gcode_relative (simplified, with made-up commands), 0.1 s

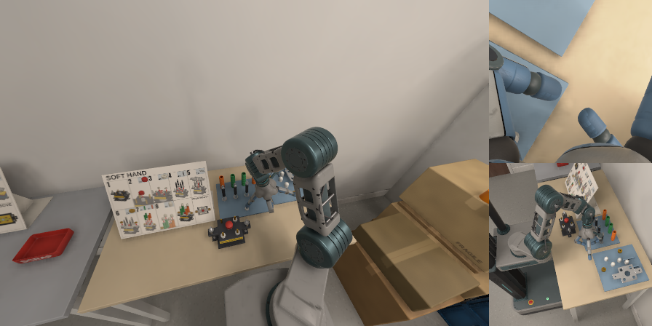R 468 -65 64, -4 -33 -94, -99 15 -1, 31, tips 0 -25 128, 124 0 138, 0 25 128, -122 0 140. Base. Camera 23 149 747, 74 -13 -67, -17 -99 0

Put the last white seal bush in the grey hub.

G91 G1 X-2.9 Y3.0 Z0.5 A0.7 B-1.0 C-3.1 S30.9
